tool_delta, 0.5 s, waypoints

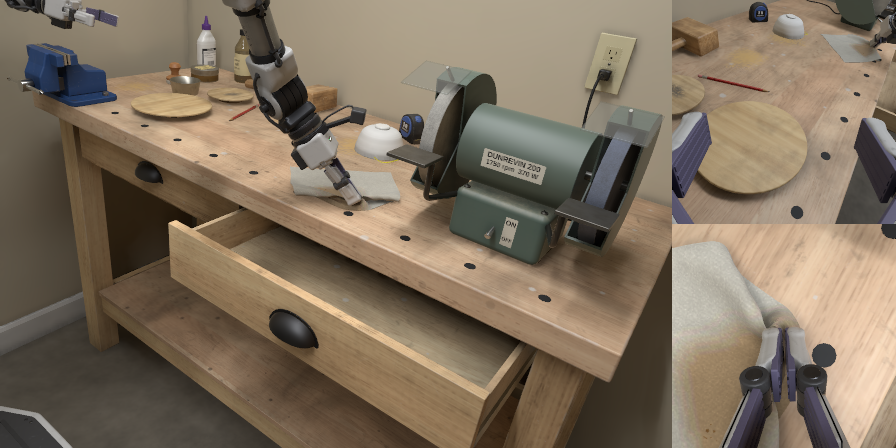R 71 409 905, 64 77 -7, -11 0 -99, 2. L -526 228 1369, 97 19 -17, -15 -11 -98, 96. Camera 1313, 5 46 89, 99 -10 0

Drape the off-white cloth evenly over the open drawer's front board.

R509525502488501514498 L500500500
